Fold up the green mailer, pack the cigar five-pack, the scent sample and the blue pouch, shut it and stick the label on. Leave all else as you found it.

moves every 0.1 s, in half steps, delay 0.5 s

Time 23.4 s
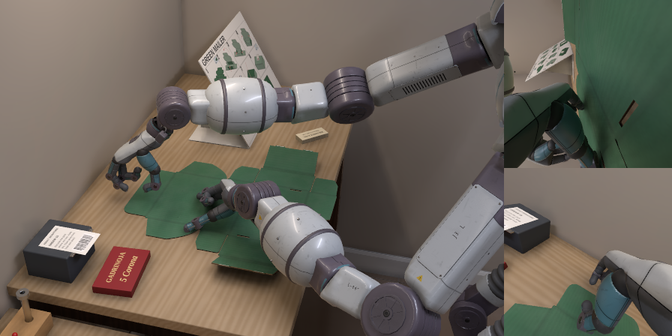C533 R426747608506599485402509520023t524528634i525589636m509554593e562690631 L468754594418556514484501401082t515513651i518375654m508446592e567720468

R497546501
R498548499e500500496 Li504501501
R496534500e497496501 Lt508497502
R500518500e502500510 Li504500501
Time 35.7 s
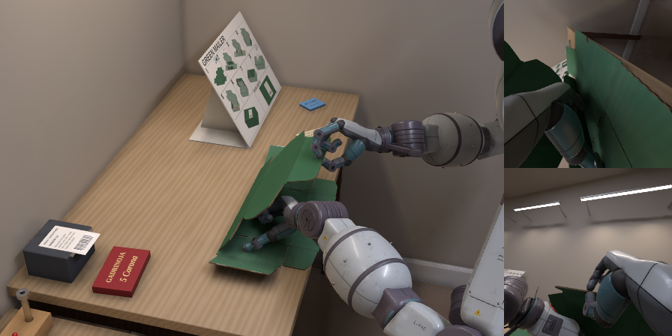C533 R539710586423548458441421517000t522548635i527570634m509556576e690735663 L504753575419556517479500402080t521512651i521378655m508446593e591718440

Rt506514490i501495498 Lt509495501
R496500505t503508495i500497499m500500501
R498490504t500501500i500499500 Lt509495501
R500482504t500499500i500501500 Lt509495501
R502478505
R500482504t500499499i500501499m500500499e486490524 Lt508495501
R497486501501500498500t501496499i500503500m500499503e481492524
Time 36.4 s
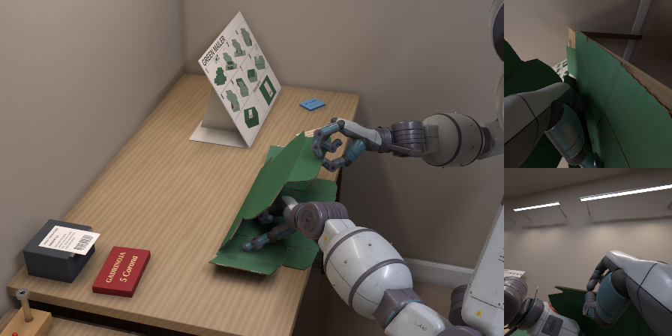C533 R539710586423548458441421518000t522548635i527570634m509556576e690735663 L504753575419556517480501402079t520511651i521378655m508446593e592719441

R496502494503502488500t501492499i499507501m500498508e470490530 Li507512503
R497534483509504473500t502490500i499510501m500498509
R496562476514506458500t501490500i498511500m500498509 L495524497495500493500
R496582471518508449500t501490500i499511500m500500507 L492524498493500488500t508496501
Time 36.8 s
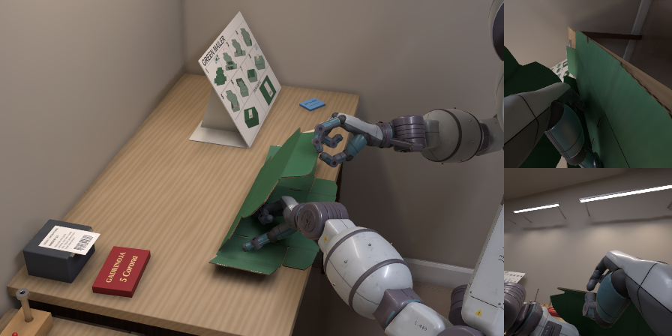C533 R540706587424548457441421518000t522548635i527571635m509556577e689734666 L504753575419556517480501402078t519510652i521378655m508446593e592719440

R496586467518508449500t500491499i498509500m499501506 L489522499492500476500
R493578465517506452500i499505500e416522467 L485520499487500458500e428466511
R489566463516504459500i500501500e415524460 L479520501484500446500t508496501e408458524
R485558466514504462500i500499500e425524450 L477522502483502438500e405458534
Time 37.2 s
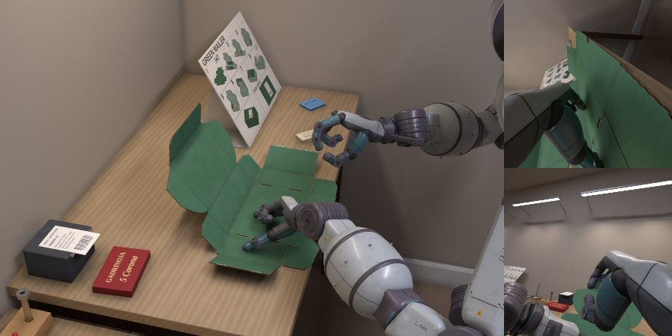C533 R540708585428556459434427517005t523540634i526578635m509554584e682732672 L504753575419556517480502402077t519510652i521378655m508446593e592719440

R484556465512504466500t500499500e433524442 L475526501483502436500
R484554465511506468500e433522441 L474532503481500435500
R484556465511506468500 L474538503481500435500t506495501
R481554466511504468500 L477546502483502436500
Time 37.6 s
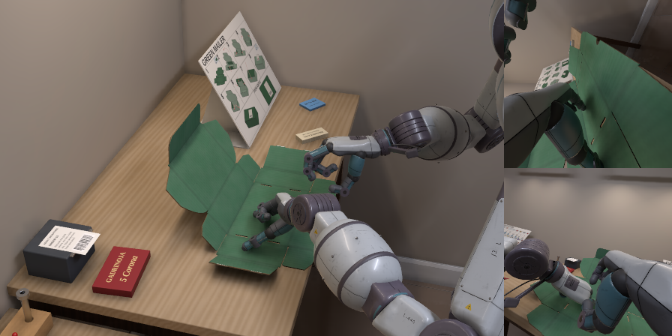C533 R541726579450582472413452514022t524529633i525590635m508554592e666735669 L504753575429569516480502402076t518509652i521379655m508446593e583714441

R484544474509504473500 L481550502485502448500
R488522488 L491550500490502471500i503511502
R493506496 Li502511502
Li502511502
